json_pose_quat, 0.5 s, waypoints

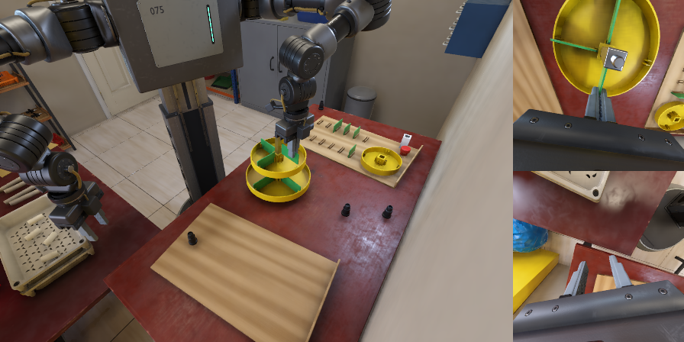R 384 -405 140, 0 0 -100, -81 59 0, 40. L 445 167 180, 0 0 -100, -15 99 0, 2. Base. Camera 938 -217 679, -65 34 -68, 50 87 -5
{"right": {"position": [0.384, -0.405, 0.140], "rotation": [0.002, -0.455, 0.891, 0.000], "gripper": 0.040}, "left": {"position": [0.445, 0.167, 0.180], "rotation": [0.001, 0.076, -0.997, 0.002], "gripper": 0.002}, "base": [0.000, 0.000, 0.000]}

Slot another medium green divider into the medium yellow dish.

{"right": {"rotation": [0.002, -0.454, 0.891, -0.001]}, "left": {"position": [0.445, 0.167, 0.169], "rotation": [0.000, 0.075, -0.997, 0.004], "gripper": 0.000}}
